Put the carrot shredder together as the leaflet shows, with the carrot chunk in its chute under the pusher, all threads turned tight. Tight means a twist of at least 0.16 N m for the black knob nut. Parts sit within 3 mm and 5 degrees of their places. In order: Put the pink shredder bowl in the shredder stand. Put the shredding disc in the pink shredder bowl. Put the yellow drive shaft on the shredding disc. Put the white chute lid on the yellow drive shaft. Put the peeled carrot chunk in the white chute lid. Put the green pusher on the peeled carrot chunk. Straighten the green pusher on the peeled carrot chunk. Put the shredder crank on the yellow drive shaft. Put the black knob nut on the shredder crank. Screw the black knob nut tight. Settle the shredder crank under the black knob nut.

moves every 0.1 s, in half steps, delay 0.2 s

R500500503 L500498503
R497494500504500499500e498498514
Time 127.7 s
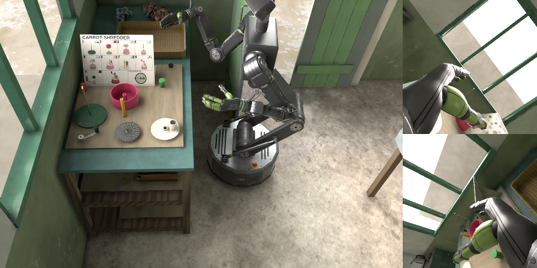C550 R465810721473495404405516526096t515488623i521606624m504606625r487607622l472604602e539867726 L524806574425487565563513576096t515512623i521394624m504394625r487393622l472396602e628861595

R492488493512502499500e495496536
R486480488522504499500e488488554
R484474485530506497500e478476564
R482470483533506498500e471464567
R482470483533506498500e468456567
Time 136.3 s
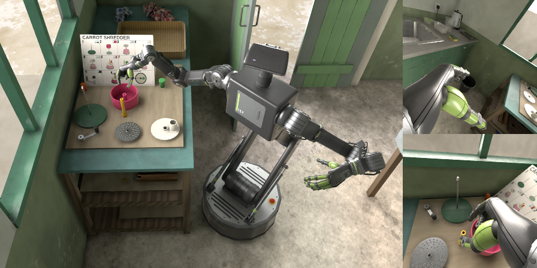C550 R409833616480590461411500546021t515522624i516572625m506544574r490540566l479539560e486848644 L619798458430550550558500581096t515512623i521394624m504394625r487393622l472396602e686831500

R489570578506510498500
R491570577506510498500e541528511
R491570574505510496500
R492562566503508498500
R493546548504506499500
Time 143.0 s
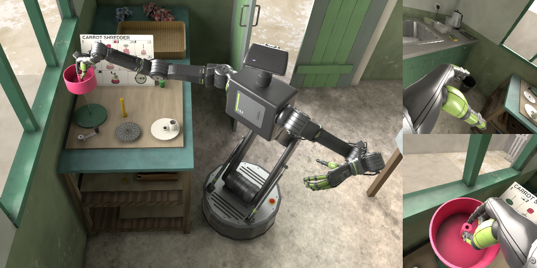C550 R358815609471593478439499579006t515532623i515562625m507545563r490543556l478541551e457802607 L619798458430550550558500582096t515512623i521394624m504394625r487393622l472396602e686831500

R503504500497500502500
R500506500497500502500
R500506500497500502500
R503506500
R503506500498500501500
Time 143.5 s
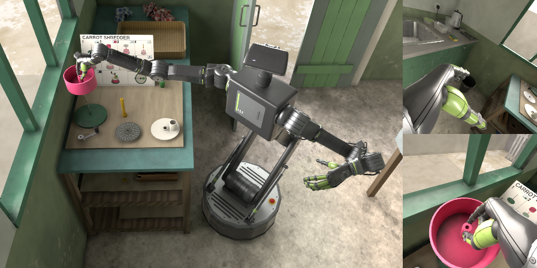C550 R357817609469592476439500579006t514532623i515562625m507545563r490543556l478541551e457805609 L619798458430550550558500582096t515512623i521394624m504394625r487393622l472396602e686831500

R500506500
R500506500
R502506499
R502510499
R500496500
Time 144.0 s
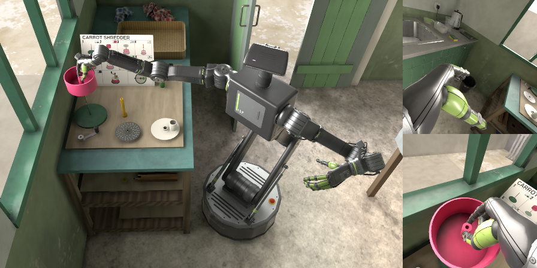C550 R358819609468592476439500579006t514532623i515562625m507545563r490543556l478541551e457807610 L619798458430550550558500581096t515512623i521394624m504394625r487393622l472396602e686831500

hold
Rt502518494
hold
R502498499
hold
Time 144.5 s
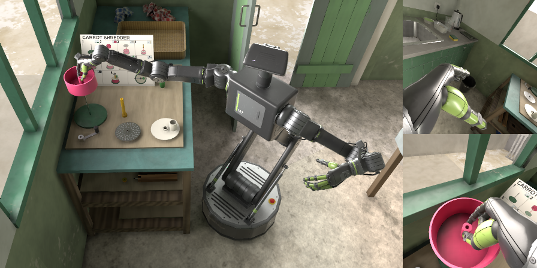C550 R357818609469592476439500579006t514532623i515562625m507545563r490543556l478541551e457806610 L619798458430550550558500582096t515512623i521394624m504394625r487393622l472396602e686831500

hold
R500496500498500501500
hold
R498498501498500501500
R500498500
R500496497
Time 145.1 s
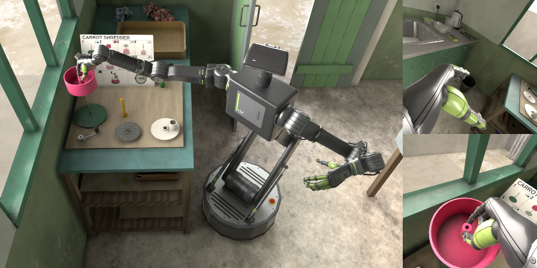C550 R357818609468591475439500579006t514532623i515562624m507545563r490543556l478541551e457807610 L619798458430550550558500582096t515512623i521394624m504394625r487393622l472396602e686831500

R503496498
R506496498
R506498501
R504498505
R501498504
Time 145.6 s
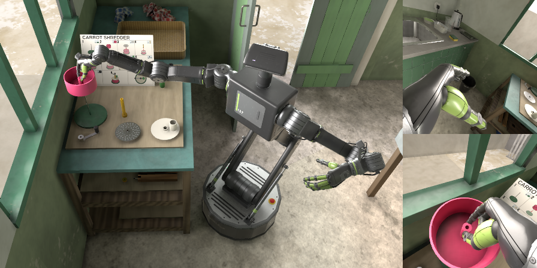C550 R358818609468591475439500579006t514532623i515562624m507545563r490543556l478541551e457808610 L619798458430550550558500582096t515512623i521394624m504394625r487393622l472396602e686831500

R498498504
R496498501
R496496498
R499496496t503519494i503483494
R504498495
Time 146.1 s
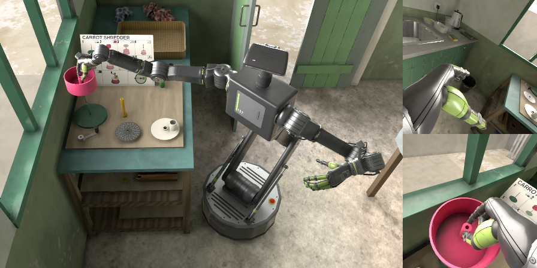C550 R357819610468591475439501579006t515532623i515562624m507545563r490543556l478541551e457806610 L619798458430550550558500582096t515512623i521394624m504394625r487393622l472396602e686831500

R505498496
R506496501
hold
R504498505
hold
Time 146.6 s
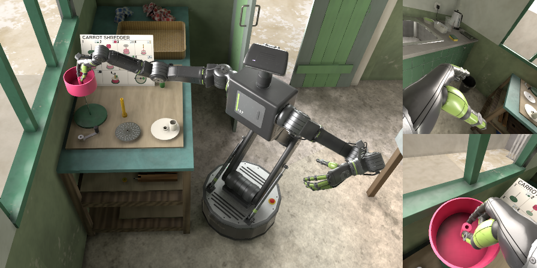C550 R358818609468591475439500579006t515533624i516562625m507545563r490543556l478541551e457807610 L619798458430550550558500581096t515512623i521394624m504394625r487393622l472396602e686831500

R500498503
R497498500
hold
R502500496
R503502498
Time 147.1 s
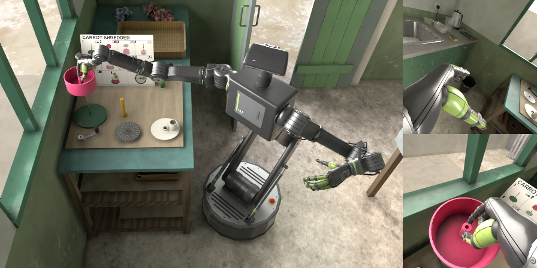C550 R357819610468591475439501579006t516533624i516562625m507545563r490543556l478541551e457807610 L619798458430550550558500582096t515512623i521394624m504394625r487393622l472396602e686831500

R502502499
R501502502
hold
hold
R502498499
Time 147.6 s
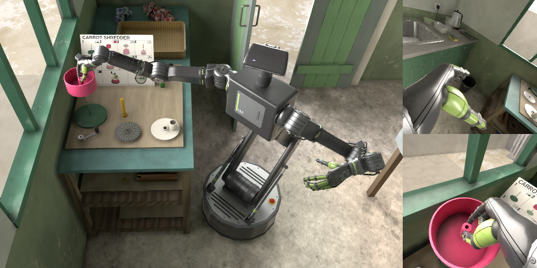C550 R357820609468591475439500579006t516533624i516562625m507545563r490543556l478541551e457808611 L619798458430550550558500582096t515512623i521394624m504394625r487393622l472396602e686831500

hold
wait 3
R504496502
hold
hold
hold
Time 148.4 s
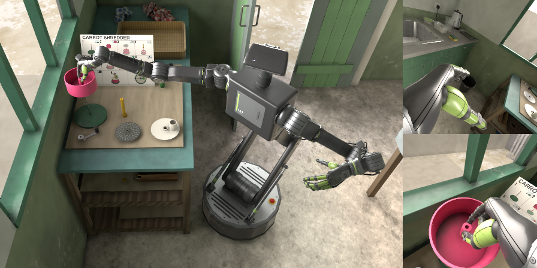C550 R358820609468591475439500579006t516533624i516562625m507545563r490543556l478541551e457809611 L619798458430550550558500582096t515512623i521394624m504394625r487393622l472396602e686831500

R500512500
R500532500502500499500
R500550500
R500560500502500499500
R500564500
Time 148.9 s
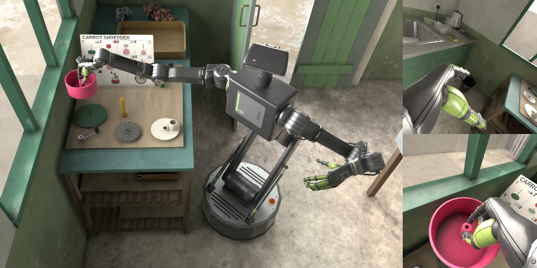C550 R358827609469592475439500579006t516533624i516562625m507545563r490543556l478541551e458813612 L619798458430550550558500582096t515512623i521394624m504394625r487393622l472396602e686831500

R501566502t501518493
R503568500
R503568500
R500566500
R500568500
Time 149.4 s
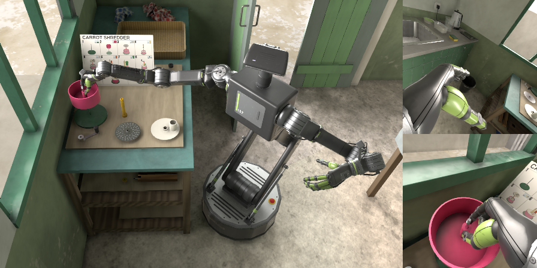C550 R358846609469592476439500579006t516533623i516562625m507545563r490543556l478541551e460824615 L619798458430550550558500582096t515512623i521394624m504394625r487393622l472396602e686831500

R503568500
R503566500
R500562500
R500556500
R501540502
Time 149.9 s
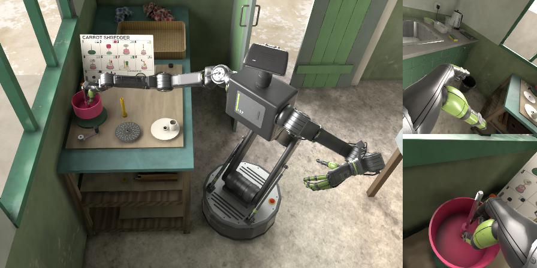C550 R358864610469592476439500579006t516532623i516562625m507545563r490543556l478541551e463831616 L619798458430550550558500582096t515512623i521394624m504394625r487393622l472396602e686831500

R503526500
R503512500
R500502500
hold
hold
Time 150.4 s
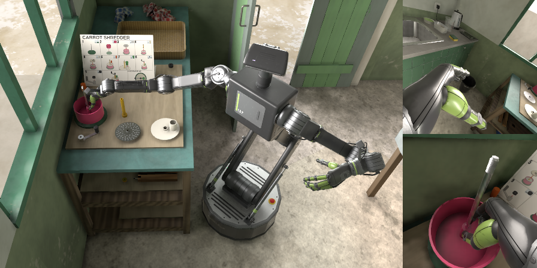C550 R358871610469592476439500579006t516532623i516562625m507545563r490543556l478541551e464834615 L619798458430550550558500582096t515512623i521394624m504394625r487393622l472396602e686831500

Rt500514496i502486496
R501498502498500501500t500505499i501495499
Rt500499500i500501500
R500498500500500500500t500497500i500503500
Rt500496500i500505500
R503494500t500492500i500508500m500498503r500498504l500500503
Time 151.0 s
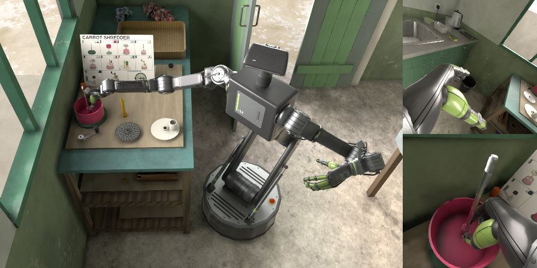C550 R358871610468592475439500579009t515530624i516564625m507545563r490543556l478541551e464834615 L619798458430550550558500581096t515512623i521394624m504394625r487393622l472396602e686831500

R509476506i500505500m500500506l500499503e504498522
R516454511i500503500m500500506r500498506l501498506e504494532
R519444516502500499500m500500506e505492534
R518448514m500499505r500500504l500500503
R513468508r500500502l500500502
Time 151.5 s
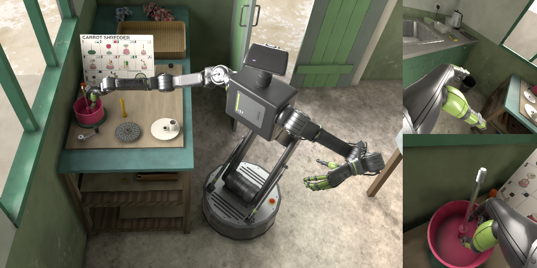C550 R360865611468592476439500579021t515522624i516571625m507544569r490541561l479540556e465833621 L619798458430550550558500581096t515512623i521394624m504394625r487393622l472396602e686831500

Ri499500500r500500502
Rm499500501r500500502
Rl500500501
Rm500500501
R500498500
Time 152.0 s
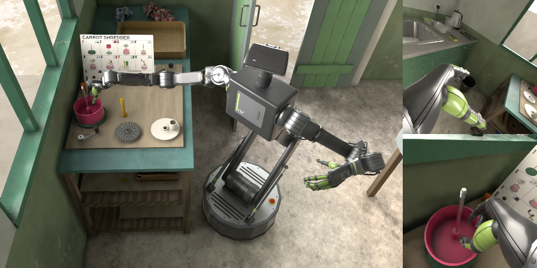C550 R362859613469592476439500579021t515522624i515572625m506543574r490541565l478539559e465832623 L619798458430550550558500582096t515512623i521394624m504394625r487393622l472396602e686831500

Rr500499500
R498498501
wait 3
Rt500499501i500502501
Rt500492502i500510502
Rt500480502i500520501
Rt500473499i500527498
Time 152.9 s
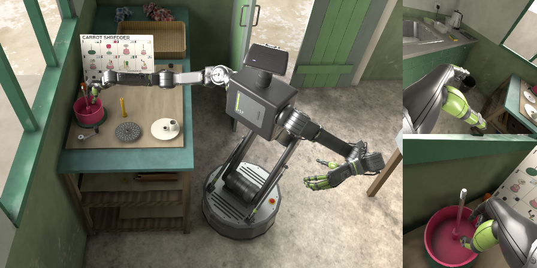C550 R362859613469592476439500579023t515521625i515574626m506543574r490540566l478539560e465832623 L619798458430550550558500581096t515512623i521394624m504394625r487393622l472396602e686831500

Rt500476497i500522497
hold
hold
hold
hold
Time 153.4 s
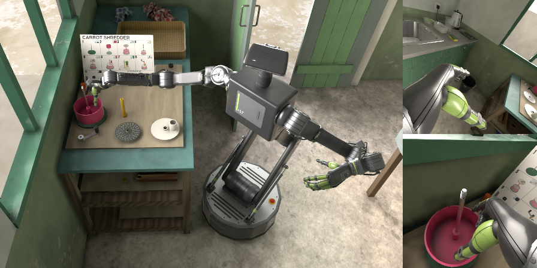C550 R362859613469592476439500579071t515489623i515605624m506543574r490540566l478539560e465832623 L619798458430550550558500582096t515512623i521394624m504394625r487393622l472396602e686831500

R511480502500498500500t500511501i500489501
R527462502500496500500
R549460495500490500500t500512500i500486496
R567470482498484501500t500510495i500487488
R579486468498480501500t500511488i501486483
R583500457500476500500t501512484i502489488
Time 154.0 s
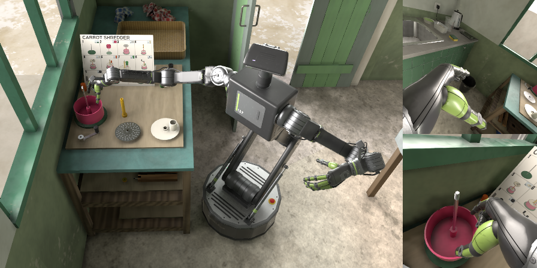C550 R369853612470592474435500576049t515502624i515588622m506543574r490540566l478539560e469834633 L619798458430550550558500581096t515512623i521394624m504394625r487393622l472396602e686831500

R584506449499474498500t501510487i502490494
R585506446499476498500t501512493i501491499
R583512447499478498500t501509498i501495500e534528525
R583520450499478498500t500505499i500495500
R576534455499482498500t499498500i500499500
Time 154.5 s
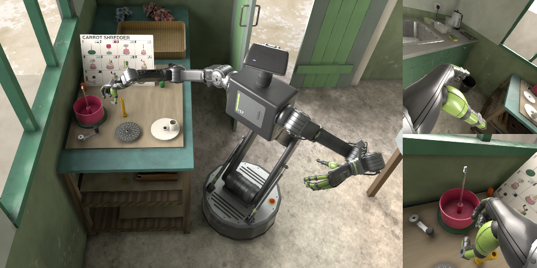C550 R391852599475591468420499561020t517521607i517569607m506543574r490540566l478539560e479841644 L619798458430550550558500582096t515512623i521394624m504394625r487393622l472396602e686831500

R573548460500486500500t500500499i501496498m500500498r500501499l501500499
R563558467500488500500t501502500i500499500m499500500r500500501l501500500
R554560475499492498500t501504500r500500501
R540548483499494498500m500500501
R528534487t500504499i501495499m500500499r500500499l500500499e523514508
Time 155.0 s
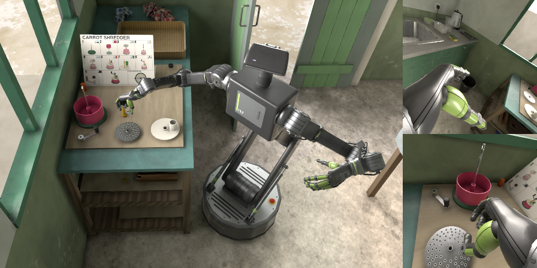C550 R411864588479591465413499549015t517525606i518566607m506543574r490540566l479539559e491852646 L619798458430550550558500581096t515512623i521394624m504394625r487393622l472396602e686831500

R512518493t500502500i500500501m501500500r499500500l500499500
Rt500503499i500497499m500500499r500500499l500500499
Rt500500501i499502500m500500501r500500501l500500501
R499500498
R499502498
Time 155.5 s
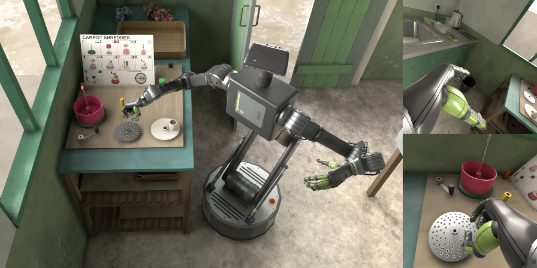C550 R416870586480591464412500547010t517529606i518565607m506543574r490540566l479539559e494854647 L619798458430550550558500581096t515512623i521394624m504394625r487393622l472396602e686831500

R495514494
R492528486
R489542478r500500499
R486550478
R487548480
R490542480
